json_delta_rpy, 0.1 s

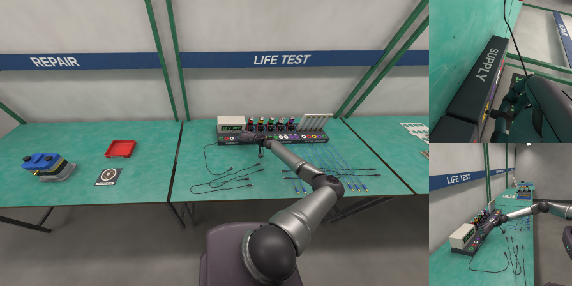R 748 -71 66, 89 3 -46, 0 100 7, 1, tips 17 36 106, 18 58 107, 6 45 62, -10 43 56, -22 42 51. Base. Camera 21 150 786, 67 -2 -74, -3 -100 0

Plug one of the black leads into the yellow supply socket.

{"arm": {"position": {"x": -0.1, "y": -0.9, "z": -1.3}, "thumb": {"thumb_x": -0.2, "thumb_y": 2.0, "thumb_z": -1.0}, "index": {"index_x": 0.0, "index_y": -1.1, "index_z": -1.0}}}
